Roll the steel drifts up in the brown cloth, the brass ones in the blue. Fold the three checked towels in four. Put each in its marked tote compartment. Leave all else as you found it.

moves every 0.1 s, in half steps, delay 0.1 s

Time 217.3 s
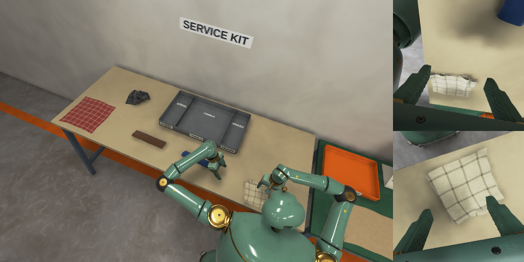C552 R617792379494600503413493549080e687737352 L560796407547586481542498591080e477771377

R541498486498536498500 L538512492508512511497
R539498486498536498500 L535512493509512509500
R537498486498536500496 L535512493509512509500
R539498486498536500500 L537512494508510511500
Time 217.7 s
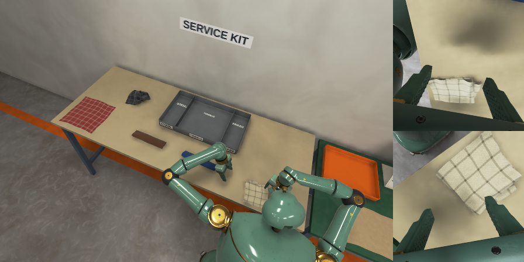C552 R626792377495600503430494571073e694737347 L568799406538591482551496586077e483770385

R539498486498536498500 L537512496508510511500
R539498486498536498500 L535512495508512511500
R537498486498536500497 L535512493509512509497
R537498486498536500500 L535510493509512509500
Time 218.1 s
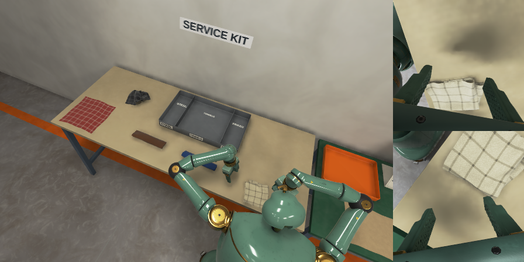C552 R635792374496600503452495588070e701737343 L576802405528595485558496581077e492769394

R539496486498534498500 L535510493508512511500
R539496486498534498500 L537512494508510511500
R539498486498536500496 L537512494509510509500
R539498486496536499500 L535510495509512509500
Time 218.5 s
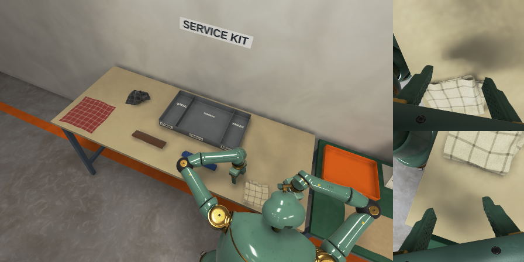C552 R643791371498600503477497597066e707738337 L584805403519598489565496576074e502768402

R537498486496536497500 L535510495508512511500
R537498486498536498500 L537512494508510511497
R539498486498536498496 L537512494509510509500
R539498486498536498500 L537510494507512509500
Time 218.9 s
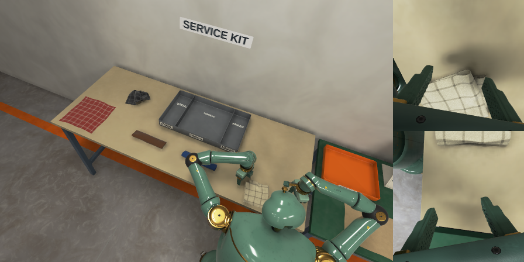C552 R651791368499600501505499600062e713739331 L592808402510599493572498570071e514766407

R537498486498536498500 L535510495509512509500
R537498486498536500500e520498465 L535512495508512511500
R534498487498532500500e519500467 L533510495507510509500
R522498491500520498500 L521506497505506505500
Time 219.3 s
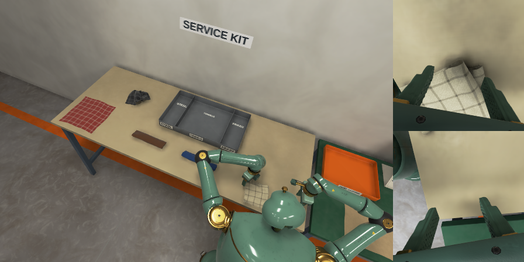C552 R660791365499600500532500595062e718739324 L600811402501600498578500563071e526764411

R507498497
hold
hold
L502510502500492500493
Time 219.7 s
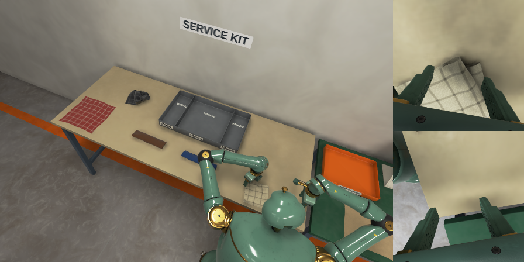C552 R661791364500600500537500593062e719740321 L602811401500600500579500561071e530763412

L501524506500486500487
L498530510500482500500
L499528508500484500500
L501520504500490500500
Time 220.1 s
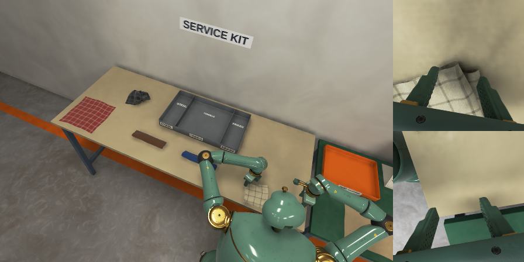C552 R662791364500600500537500593062e719740321 L602816403500600500572500569058e530766412

L500514500
L500512500
L498512500
L500510498
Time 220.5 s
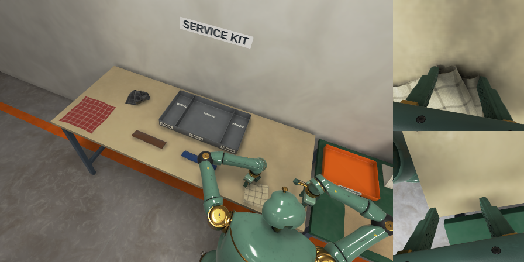C552 R662791364500600500537500593062e719740321 L602820404500600500570500572058e530768413

L500510498
hold
hold
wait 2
L500504500500500500494
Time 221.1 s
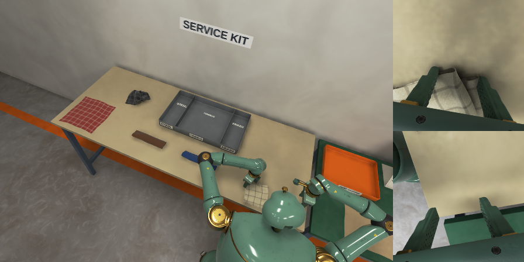C552 R662791364500600500537500593062e719740321 L602821404500600500570500571058e530769413

L502504502500502500490
L504502503
L503502505502502500496
hold
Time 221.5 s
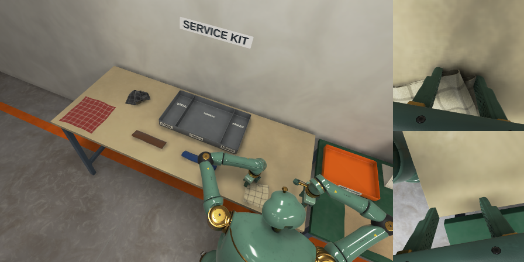C552 R661791364500600500537500593062e719740321 L602821404500600499571501571048e531769413

L501502504500502498496
L503504505
L503504505502502500495
L503502505
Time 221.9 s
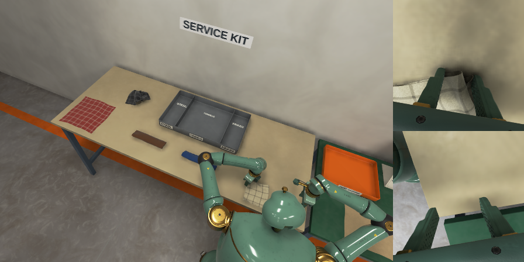C552 R661791364500600500537500593062e719740321 L603821405500600499572500570040e531770413

hold
L502504502
hold
hold
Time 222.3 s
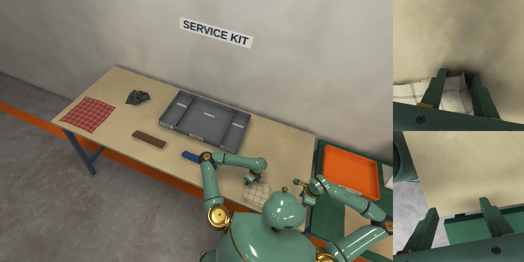C552 R661791364500600500537500593062e719740321 L604821405500600500572500569036e532770413

L500492500
L500480500
L500474498
L498470498500500500513
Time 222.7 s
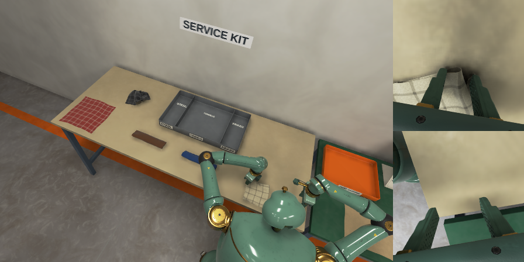C552 R662791364500600500537500593062e719740321 L604819406500600500572500569035e532768413

L486466498500492500500
L476460498500482500516
L470456497500478500500
L472458496500480500500
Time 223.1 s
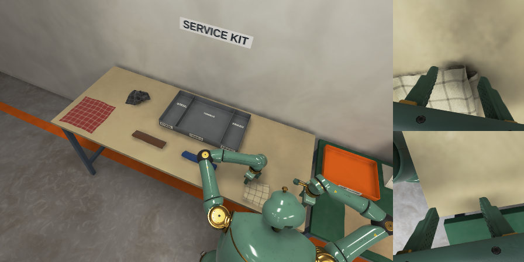C552 R662791364500600500537500593062e719740321 L600811405500600500566500575060e529763412

L482474497500488500500
hold
hold
hold
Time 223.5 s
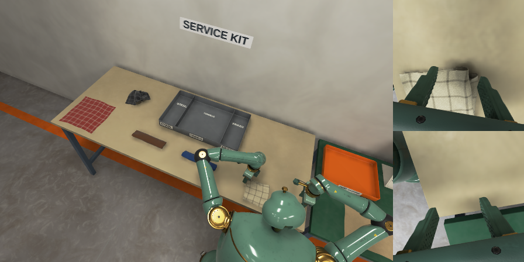C552 R662791364500600500537500593062e719740321 L597807405500600500560500580060e525758410

R493510529 L514490502500490500500
R486522561 L530482505500480500500
R484528572 L538482506500478500500
R484528572 L538482506500478500500
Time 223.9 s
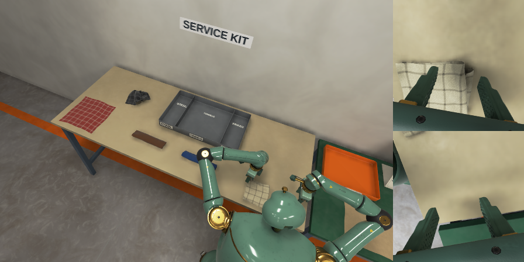C552 R660794373500600500537500593062e716740327 L601804406500600500552500585060e528756410

R483526570 L538478506500476498500
R485524567 L534480505500478498500
R491516543 L520490503500488500500
hold
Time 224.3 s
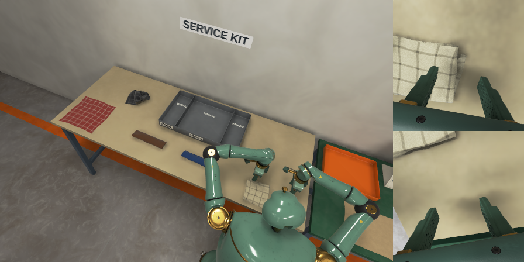C552 R657799387500600499537501593062e710743338 L609801407500600500538500593060e536751410

L500496498
hold
hold
B500502500
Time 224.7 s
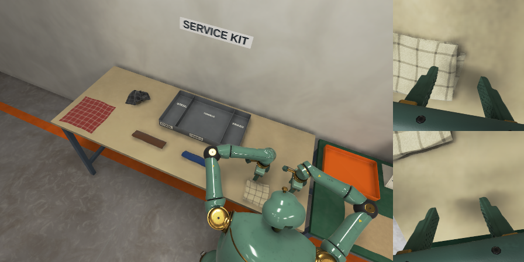C552 R657800388500600500537500593062e709743339 L609800407500600500538500593060e537750410

B500505500
B500508500
B500511500
B500515500
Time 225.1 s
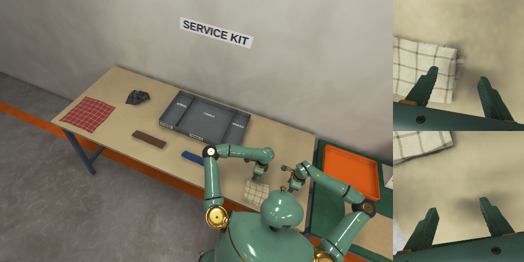C552 R654800389500600500537500593062e707743340 L607800408500600500538500593060e535751411

B501519500
B501522500
B500525501
B500529501
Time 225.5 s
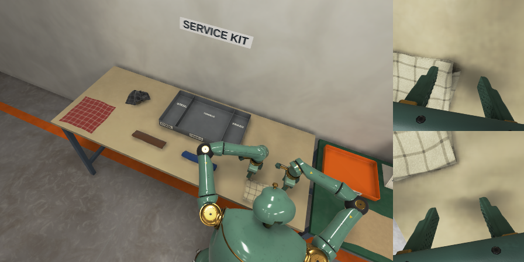C552 R646800393500600500537500593062e700743343 L599800412500600500538500593060e528751414

B501532500
L498500500 B501535500
B501538500
B501540500
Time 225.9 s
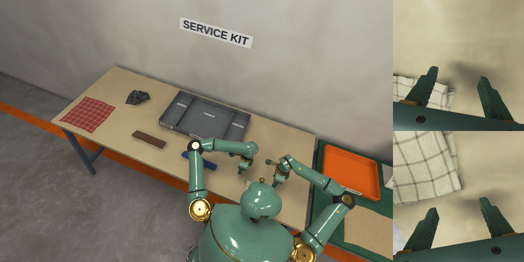C552 R633800398500600500537500593062e687743348 L586800418500600500538500593060e515751419

B500543501
B500547501
B501549500
B501552500
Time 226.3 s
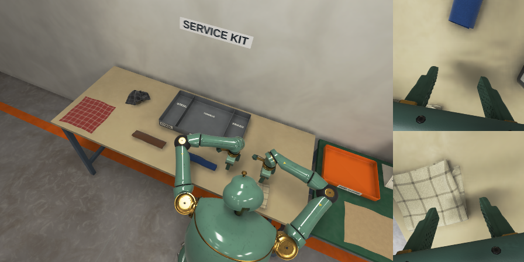C552 R615800406500600500537500593062e670743356 L567800425500600500537500593060e498751427

B501554501
B501556501
R498498500 B501559501
B501561500
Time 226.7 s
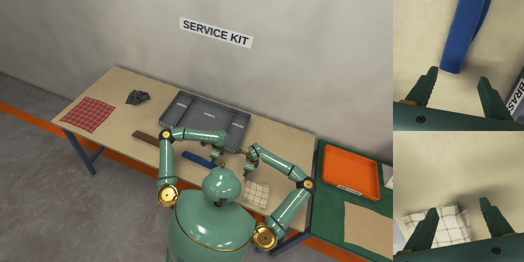C552 R592800416500600500536500593062e648743365 L545800434500600500537500593060e476751436

B501562500
B501565501
B501566501
B502567501
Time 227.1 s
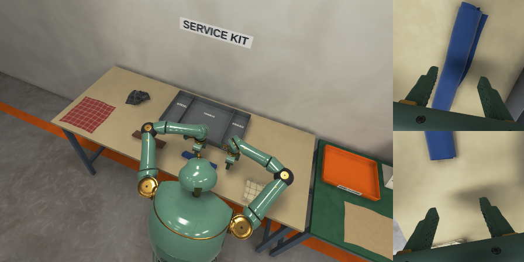C552 R566800427500600500536500593062e622743376 L519800445500600500537500593060e450751446

B502569501
B501570500
B501571500
B501572501
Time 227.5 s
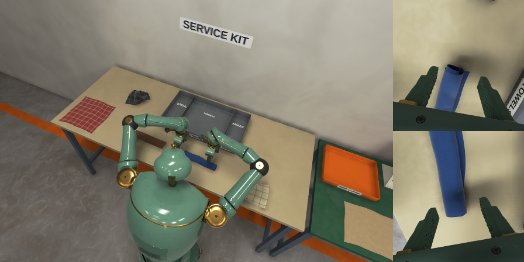C552 R538800438500600500536500593062e595743388 L491800457500600500537500593060e422751458

B501573501
B501573501
B501573501
B502574501
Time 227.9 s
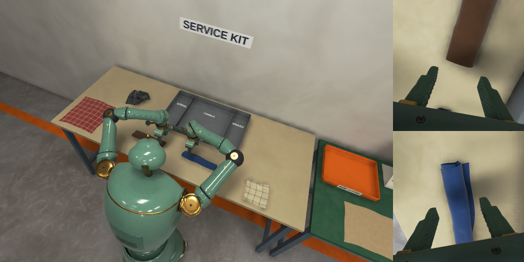C552 R508800451500600500536500593062e565743401 L461800469500600500537500593060e393751470

B502574500
B501574500
B501574501
B501573501
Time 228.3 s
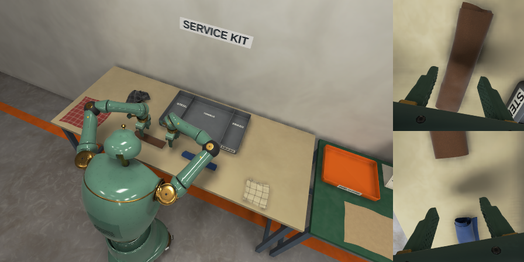C552 R478800463500600500536500593062e535743413 L431800482500600500536500593060e363751482

B501572501
B501572501
B502571500
B502571500
